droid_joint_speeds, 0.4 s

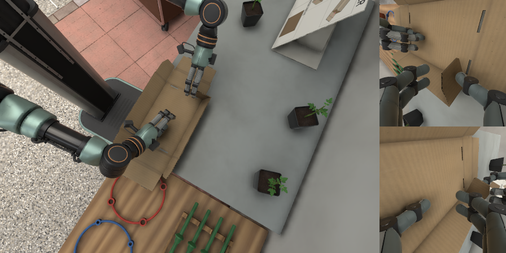R joints 7 -5 66 50 -71 -96, 465 -19 37, 14 77 -62, 11 61 78, 38, tips 0 -28 145, 12 28 147, -12 28 147. L joints 12 4 73 46 -82 -90, 497 116 75, 8 -66 -75, -7 74 -66, 39, tips 0 29 145, 12 -28 146, -12 -28 147. Torso joints 845. Base. Camera 623 -141 684, -12 22 -97, 88 47 -1

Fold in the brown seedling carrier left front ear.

[-0.01, 0.00, 0.01, 0.00, 0.00, 0.00, 0.54, 0.000, 0.000, 0.000, 0.000, 0.000, 0.000, 0.000, 0.000, 0.000, -0.37, 0.45, 0.34, 0.46, -0.18, -0.22, 0.69, 0.000, 0.000, 0.000, 0.000, 0.000, 0.000, 0.000, 0.000, 0.000, 0.000, 0.000, 0.000, 0.000]
